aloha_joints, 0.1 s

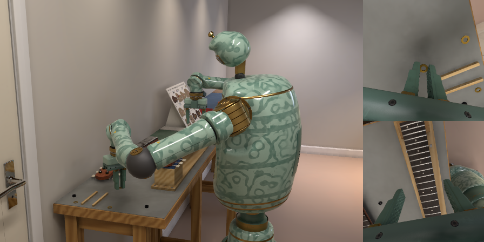R joints 112 96 -99 119 -128 118 -106, 339 -470 163, 0 0 -100, -100 1 0, 70. L joints 69 36 -68 101 109 -121 -120, 482 177 49, 1 1 -100, 65 76 1, 14. Torso joints 327. Base. Camera -90 1447 606, 25 -94 -22, -97 -26 1
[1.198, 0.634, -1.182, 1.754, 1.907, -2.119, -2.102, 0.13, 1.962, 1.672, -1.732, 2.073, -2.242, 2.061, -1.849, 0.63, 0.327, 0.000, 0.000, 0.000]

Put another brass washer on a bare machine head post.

[1.341, 0.590, -1.291, 1.840, 2.038, -2.137, -1.630, 0.00, 1.962, 1.673, -1.732, 2.073, -2.242, 2.061, -1.849, 0.63, 0.327, 0.000, 0.000, 0.000]
